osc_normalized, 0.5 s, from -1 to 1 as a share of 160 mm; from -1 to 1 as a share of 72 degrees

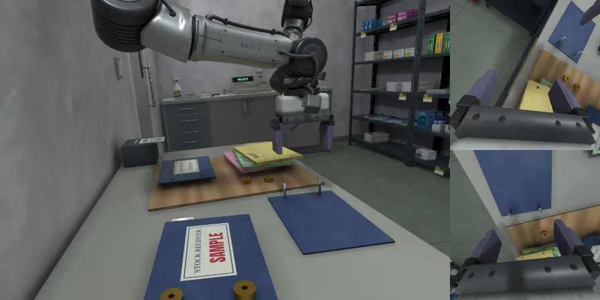R 244 54 973, 0 0 -100, -17 -99 0, 94. L 57 184 978, 65 6 -76, 23 -97 12, 94. Base. Camera 749 -249 1119, -94 25 -25, 28 96 -7

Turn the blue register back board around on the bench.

[-0.005, 0.003, -0.183, -0.001, -0.003, 0.000, -1.00, 0.000, 0.000, 0.000, 0.000, 0.000, 0.000, -1.00, 0.000, 0.000, 0.000]
